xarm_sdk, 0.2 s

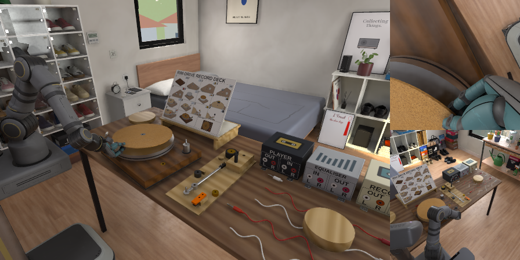R 343 -288 905, 98 20 -6, -7 5 -100, 0, tips 12 37 104, 18 45 105, 3 46 105. Base. Camera -115 -1129 1417, 67 60 -44, 66 -75 -2
arm.set_servo_cartesian([343.3, -288.3, 905.1, -93.3, 3.4, -78.4])
arm.set_gripper_position(0)
arm.move_thumb(12.2, 36.5, 103.6)
arm.move_index(17.8, 44.6, 105.2)
arm.move_middle(3.4, 46.2, 104.6)
base.move(0.0, 0.0, 0.0)

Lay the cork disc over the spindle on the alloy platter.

arm.set_servo_cartesian([344.2, -288.3, 902.5, -95.1, 3.3, -78.5])
arm.move_thumb(20.6, 78.4, 68.7)
arm.move_index(14.6, 12.6, 82.2)
arm.move_middle(4.4, 30.9, 96.2)
